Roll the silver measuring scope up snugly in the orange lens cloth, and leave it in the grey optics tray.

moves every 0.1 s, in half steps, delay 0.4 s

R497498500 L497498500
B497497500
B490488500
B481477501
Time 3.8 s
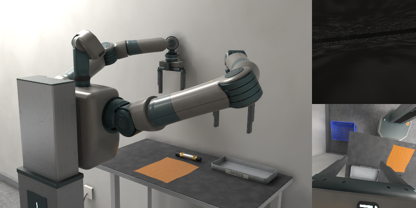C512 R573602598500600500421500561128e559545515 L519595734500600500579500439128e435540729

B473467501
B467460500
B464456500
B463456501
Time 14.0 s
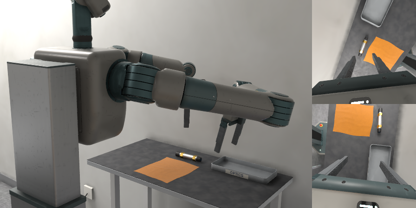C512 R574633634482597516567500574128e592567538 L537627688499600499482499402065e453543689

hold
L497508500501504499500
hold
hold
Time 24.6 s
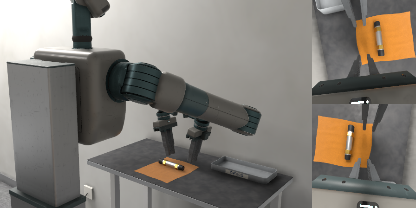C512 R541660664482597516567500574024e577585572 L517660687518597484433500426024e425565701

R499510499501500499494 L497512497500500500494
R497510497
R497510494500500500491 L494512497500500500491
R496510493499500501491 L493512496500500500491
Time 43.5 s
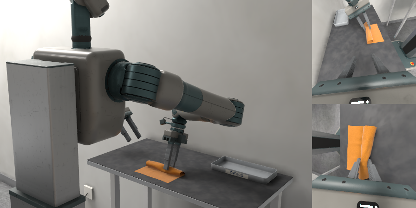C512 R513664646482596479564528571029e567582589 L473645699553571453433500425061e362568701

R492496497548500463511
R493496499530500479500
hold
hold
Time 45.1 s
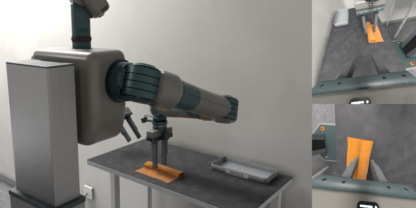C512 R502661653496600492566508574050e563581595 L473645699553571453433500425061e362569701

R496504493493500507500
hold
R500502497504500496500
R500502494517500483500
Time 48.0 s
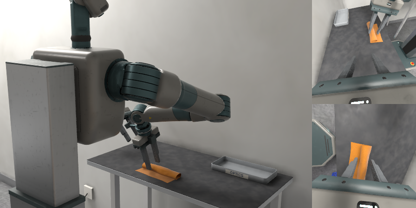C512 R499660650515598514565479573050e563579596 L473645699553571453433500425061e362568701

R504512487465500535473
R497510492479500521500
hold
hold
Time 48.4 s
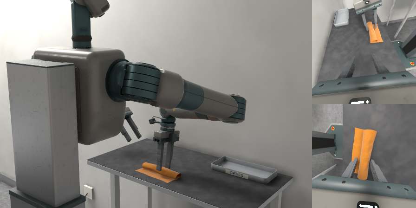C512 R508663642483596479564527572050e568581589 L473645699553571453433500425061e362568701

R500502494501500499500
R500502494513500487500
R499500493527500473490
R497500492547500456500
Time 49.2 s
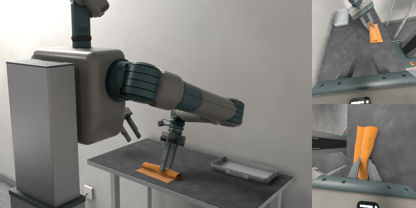C512 R508664641476593472562537569029e568582589 L473645699553571453433500425061e362568701

R489496497555500456511
R493496499535500473500
hold
R497498497
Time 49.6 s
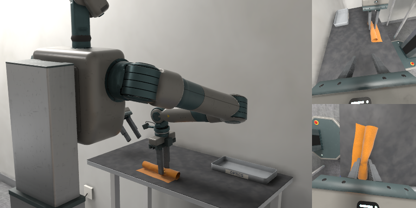C512 R508664640510599508565487574029e570579587 L473644699553571453433500425061e362568701

R497498497
R494486494497500506500
R489474494489500511511
R477474509472500526500
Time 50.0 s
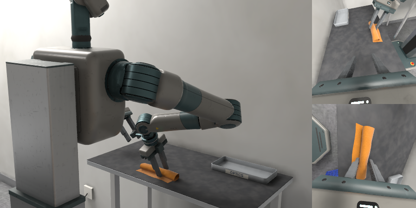C512 R507664639529590532560457568039e565584590 L473645699553571453433500425061e362568701

R462484524455500540500
R448496547442502552500
R436500561438502560500
R442504555439502561500
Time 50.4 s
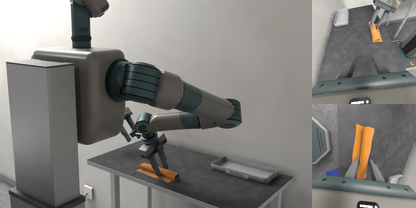C512 R506662639527592530561460569050e566583590 L473645699553571453433500425061e362568701

R456510538444500559500
R472514517453500550500
R483514503466500537473
R490510496480500523500
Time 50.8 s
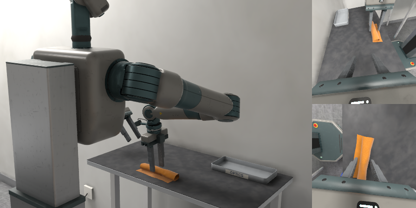C512 R499661645503600500567498575050e564579595 L473645699553571453433500425061e362568701

hold
R499502496497500503493
R501502496503500497500
R500502494514500486500
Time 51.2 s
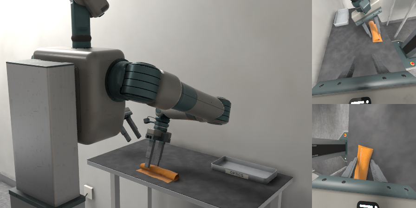C512 R493664650475592471561539569039e556584600 L473645699553571453433500425061e362568701

R500500494527500473504
R497500492547500456500
R496500490562500443500e517474497
R494500489573500435500e499486510
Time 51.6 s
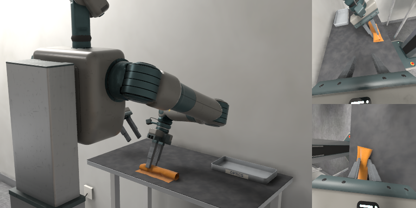C512 R493664650471590468560543567028e556585600 L473645699553571453433500425061e362568701

R493498490576500435500
R492494494568500443500
R492494497555500456513
R493494499535500473500
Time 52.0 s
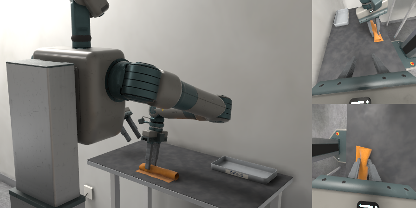C512 R493664650491599487566516574028e559581600 L473645699553571453433500425061e362568701

hold
hold
R499498496500500500500
R496488493494500506500
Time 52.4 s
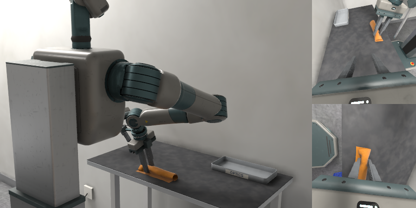C512 R492664649526592529561461569039e552583604 L473645699553571453433500425061e362569701

R496476487486500511510
R514476475470500527500
R535484459453500541500
R558494448442500552500
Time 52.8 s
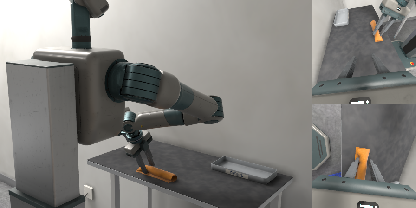C512 R491663649529590533560456567040e551584605 L473645699553571453433500425061e362569701

R568500443438500560500
R558506450438502560500
R540510463442502558500
R517514477452502548500
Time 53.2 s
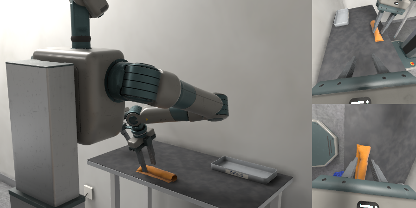C512 R493661645518596519564474572050e558580601 L473645699553571453433500425061e362569701

R504514487465500535473
R499510493479500521500
hold
hold
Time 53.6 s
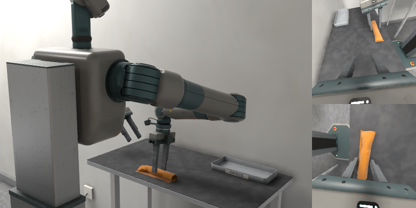C512 R503662637486598483565522573050e569578589 L473645699553571453433500425061e362569701

R499500496501500499500
R499500496514500489493
R499500496528500474504
R499500493547500456500
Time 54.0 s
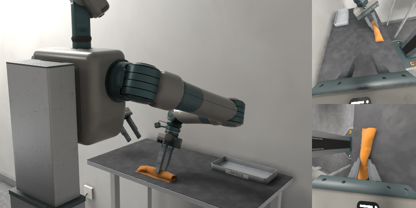C512 R503664636471590467560544567028e568582588 L473645699553571453433500425061e362569701

R496498490562500443500
R494498489571500435500
R491498492573500435500
R489496494568500443500
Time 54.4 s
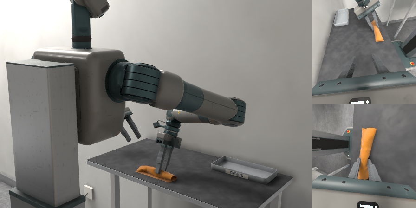C512 R503664636476593472562537569028e569581588 L473645699553571453433500425061e362569701

R490496496555500456512
R492496497537500474500
hold
R499496499508500494500
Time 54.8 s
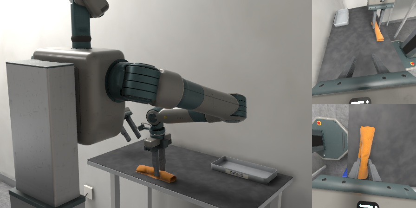C512 R503664634510599508566487574028e569578589 L473644699553571453433500425061e362569701

R499496499501500499500
R494484494496500504500
R491472492490500510500
R494474492
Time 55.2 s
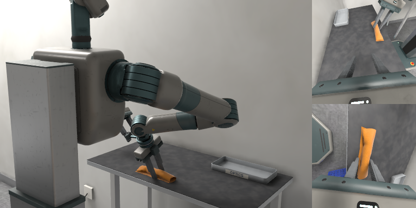C512 R502664634528591532560458567040e563584593 L473645699553571453433500425061e362569701

R497484494494500506500
hold
R500496497
hold
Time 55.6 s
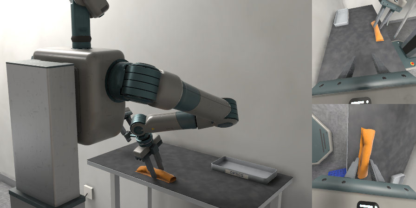C512 R501662634527591530561459568040e563583594 L473645699553571453433500425061e362569701

hold
R484500513480500517510
R466500528459500535500
R449500551444500551500
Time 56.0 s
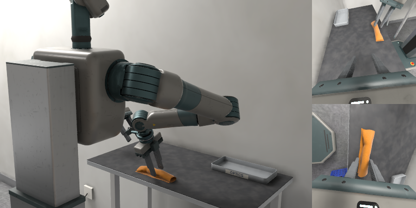C512 R501660633525593528562463569040e564582593 L473645699553571453433500425061e362569701

R438502562438500560500
R442506555439500561500
R455510540444502559500
R472514517453502550500
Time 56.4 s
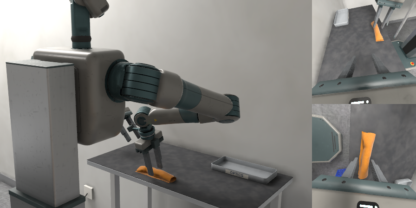C512 R498661636515598514565479573050e565580594 L473644699553571453433500425061e362569701

R483514503466502537473
R492510494480500523500
hold
hold
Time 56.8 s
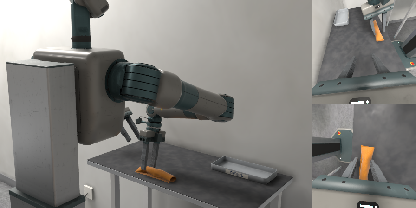C512 R489663645480595476563532570050e559582599 L473645699553571453433500425061e362569701

R500500497501500499500
R500500497513500487493
R499500496527500473504
R497500492547500456500
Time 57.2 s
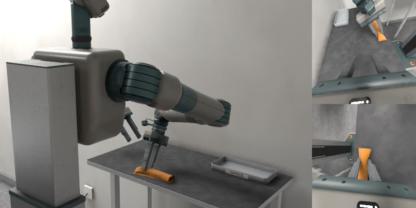C512 R488664645470590467560544567028e557585599 L473645699553571453433500425061e362568701

R496498490562500443500
R494498489571500435500e480480528
R491496492573498435500e453504541
R492496494565500443500e439520544
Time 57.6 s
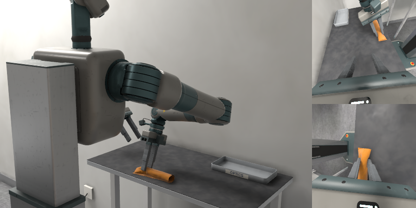C512 R488664644479595475563533570028e558584599 L473645699553571453433500425061e362569701

R492496497555500456512e439524541
R496496499535500473500e456518527
hold
hold
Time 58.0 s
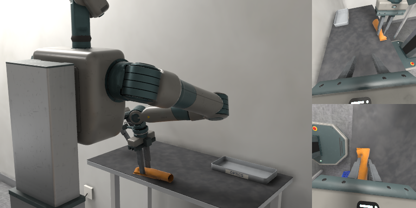C512 R487664643518597518564475573027e553581605 L473645699553571453433500425061e362568701

R500496497
R497484494496500504500
R493472490490500510500
R494474492
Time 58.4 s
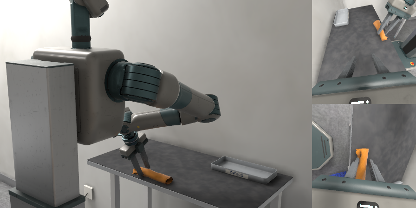C512 R486664643529590532560457567040e548583608 L473645699553571453433500425061e362569701

R496484493494500506500
R499494496
hold
hold
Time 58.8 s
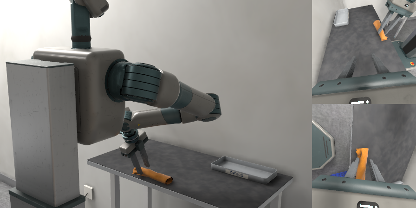C512 R486661642526592529561461569040e550581608 L473645699553571453433500425061e362568701

R514498486486500511518
R527500473473500524500
R540508469460500534500
R541518467458500540500
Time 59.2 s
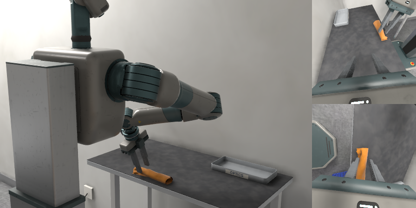C512 R485660642525593528562462569040e550580607 L473645699553571453433500425061e362568701

R530524479468500533500
R514526489480502523500
R504520496489500511500
R500512497496500504460
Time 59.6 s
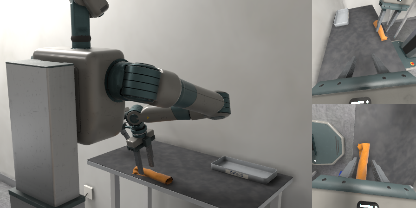C512 R490661638513598513565482574058e557578602 L473645699553571453433500425061e362568701

R500506497499500501460
R500502497500500500460
R500500497500500500490
R500500497500500500490
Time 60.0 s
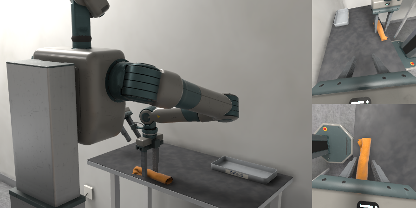C512 R493665637500600500567500575058e564579595 L473645699553571453433500425061e362568701

R500500497500500500490
hold
hold
hold
hold
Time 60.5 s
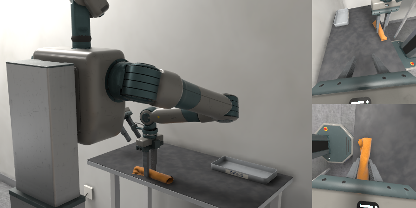C512 R492666637500600500567500575033e564580595 L473645699553571453433500425061e362568701

R506472497
R516442499
R547408499
R581390498
R616394500501500499500
R641410500503498497500e575414419
R657432501504498496500
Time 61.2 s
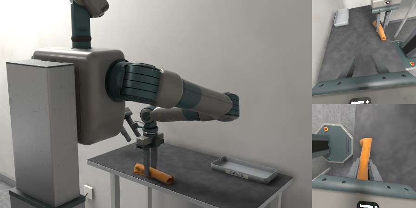C512 R493662637500600500567500575033e565578595 L473645699553571453433500425061e362569701

R665448501506498494500
R670464503506498494500
R674476501506498494500
R675486500506498494500
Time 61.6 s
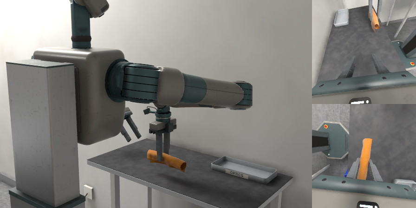C512 R510646637500600501566499575033e576564585 L473645699553571453433500425061e362569701

R677494501507498493500
R675504503507496493500e523486432
R674514501507496493500
R671528501
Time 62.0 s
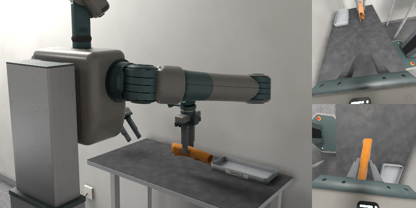C512 R538639638503600504565495576033e586556569 L473645699553571453433500425061e362569701

R663540501506498494500
R632552498
R592554498
R549540498
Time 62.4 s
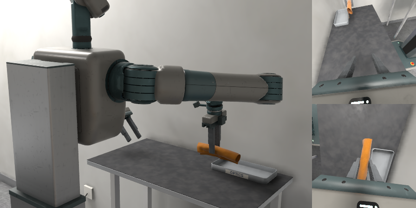C512 R567639639505600507564491577033e591554556 L473645699553571453433500425061e362569701

hold
hold
R499500499
hold
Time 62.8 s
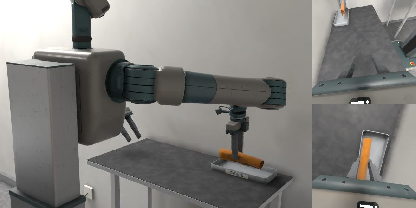C512 R592648640507599509563489577033e591558551 L473645699553571453433500425061e362569701

hold
hold
hold
R497496500
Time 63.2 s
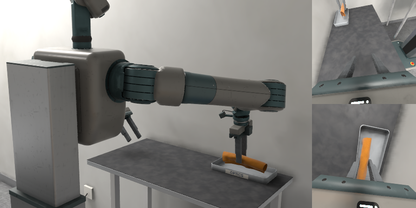C512 R593650640507599510563488577033e591559551 L473645699553571453433500425061e362569701

hold
hold
hold
hold
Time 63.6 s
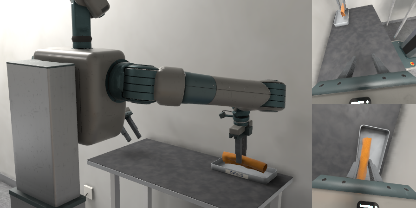C512 R593650640507599510563488577033e591559551 L473645699553571453433500425061e362569701

R496514499
R496530501
R501542507
R511546517
R520544525
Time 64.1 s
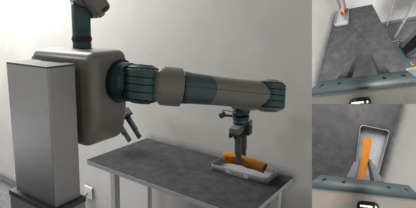C512 R593650640507599510563488577033e591559551 L473645699553571453433500425061e362569701

R526544531
R527534532
R526526528
R517516520
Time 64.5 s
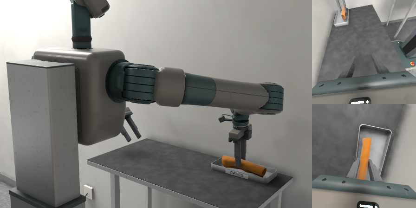C512 R594657642507599509563488577033e590563555 L473645699553571453433500425061e362569701

R511508511
R504502504
hold
hold
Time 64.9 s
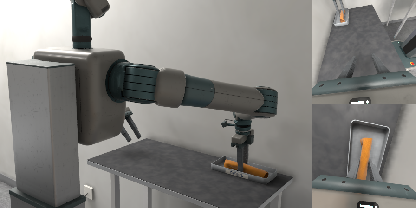C512 R598663647507599509563488577033e587567561 L473645699553571453433500425061e362569701

hold
hold
R499500499500500500515
hold
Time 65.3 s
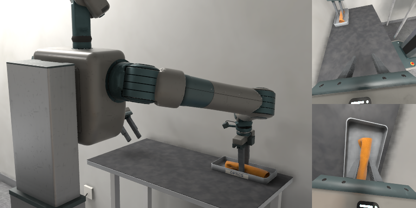C512 R599664649508599510563488577033e587568562 L473645699553571453433500425061e362569701

hold
R500498497
R499486496
R497466494
R491432489500500500513
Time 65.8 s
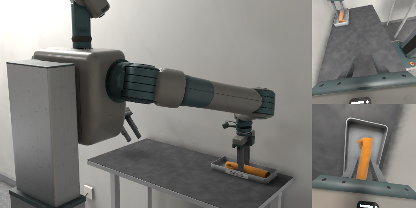C512 R599664649507599509563488577048e587568562 L473645699553571453433500425061e362569701

R483396480
R472374466500500500515e523428458
R462366451
R455380444500500500506
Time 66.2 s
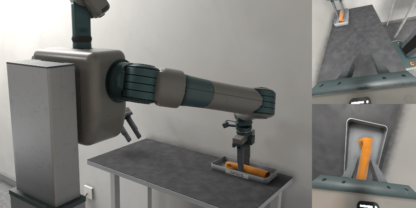C512 R599663648508599509563488577048e587567562 L473645699553571453433500425061e362569701

R456404445
R466436458
hold
R491486489
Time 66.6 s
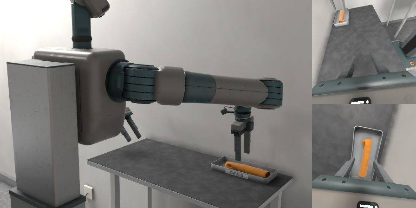C512 R594642643508599510563487577079e592553551 L473644699553571453433500425061e362568701

hold
hold
hold
hold
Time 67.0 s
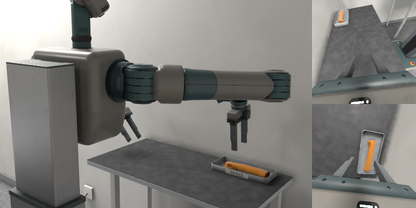C512 R589632637508599510563487577079e593550546 L473644699553571453433500425061e362569701

hold
hold
hold
hold
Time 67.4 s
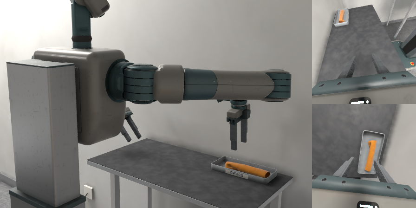C512 R589631636508599510563488577079e593549546 L473645699553571453433500425061e362568701

hold
hold
hold
hold
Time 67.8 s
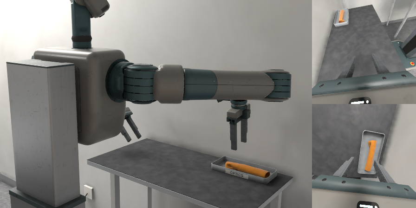C512 R589631637508599510563488577079e593549546 L473645699553571453433500425061e362568701

hold
